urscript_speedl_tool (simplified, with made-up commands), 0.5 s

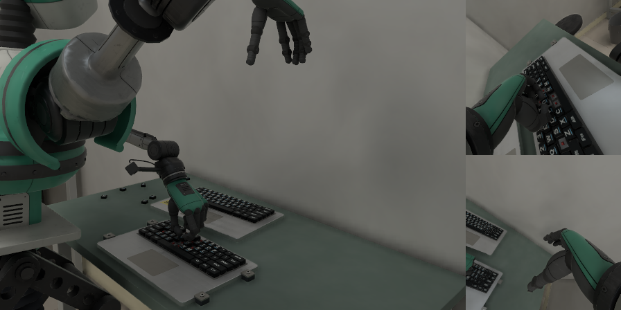R 77 47 889, 0 100 0, 72 0 69, 96, tips 15 -12 123, 21 106 124, 4 106 125, -13 107 122, -28 104 102. L -105 476 977, -1 100 -3, -69 2 73, 4, tips 18 -32 106, 19 -59 108, 6 -43 70, -10 -41 62, -21 -40 56. Base. Camera 500, 1 26 96, 100 -2 0

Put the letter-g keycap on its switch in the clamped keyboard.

right: speedl(in_tool([0.000, 0.000, 0.000, 0.00, 0.00, 0.00]), a=5)
right: rq_move(0)
right: set_thumb([0.000, 0.000, 0.000])
right: set_index([0.000, 0.000, 0.000])
right: set_middle([0.000, 0.000, 0.000])
right: set_ring([0.000, 0.000, 0.000])
right: set_little([0.000, 0.000, 0.000])
left: speedl(in_tool([-0.001, 0.000, 0.015, 0.00, 0.03, 0.02]), a=5)
left: rq_move(251)
left: set_thumb([-0.002, -0.001, 0.001])
left: set_index([0.000, 0.000, 0.000])
left: set_middle([0.000, 0.000, -0.002])
left: set_ring([0.000, 0.000, 0.000])
left: set_little([0.000, 0.000, 0.000])
set_base([0.000, 0.000, 0.000])
